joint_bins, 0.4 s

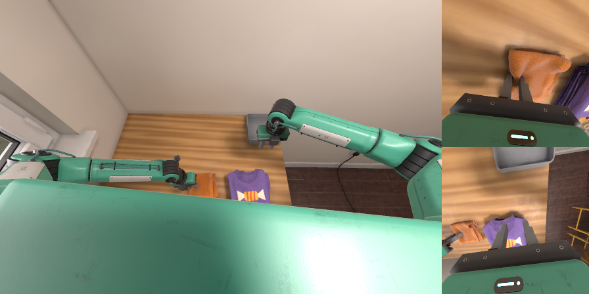R joints 57 38 -82 106 -118 85 59, 512 -149 220, 0 0 -100, 13 -99 0, 34. L joints 37 47 -95 103 45 -43 76, 364 170 20, 4 -31 -95, 12 -94 32, 15. Torso joints 883. Base. Head 6 60. Camera 121 8 857, 50 5 -87, 10 -99 0

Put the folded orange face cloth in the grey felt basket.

128 128 128 128 128 128 128 79 128 128 128 128 128 129 128 23 128 128 128 128 128 128
